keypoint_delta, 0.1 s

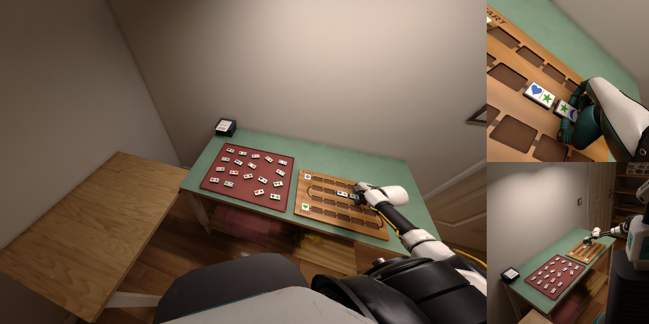R 547 724 397, -3 100 -2, 30 2 96, 13, tips 17 27 107, 17 66 108, 6 45 62, -10 43 56, -22 42 51. Base. Camera 744, 0 75 66, 100 0 0

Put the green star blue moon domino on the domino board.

R500499499499500497502500505t500498500i500502500m500500500r500500500l501499500 B500500500
